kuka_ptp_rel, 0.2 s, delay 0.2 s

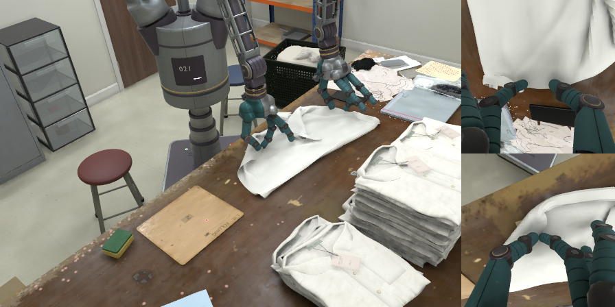R joints -53 82 -20 87 14 26 -82, 533 295 797, 1 1 -100, -43 90 0, 0, tips 0 -13 234, 37 136 227, 0 14 236, -37 130 230. L joints 49 42 -22 124 -35 -20 13, 294 674 802, 19 17 -97, -75 -62 -26, 52, tips 0 42 232, 37 -164 206, 0 -39 234, -37 -164 207. Torso joints 228. Camera 1999 247 1851, -80 -4 -60, 2 99 -10

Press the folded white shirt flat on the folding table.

R: PTP_REL {A1 -0.08, A2 -0.17, A3 0.00, A4 0.15, A5 -0.02, A6 0.03, A7 0.05}
R: SET_index({index_x 0.0, index_y -4.8, index_z 2.1})
L: GRIP(54.4)
L: SET_thumb({thumb_x 0.0, thumb_y -1.3, thumb_z 0.7})
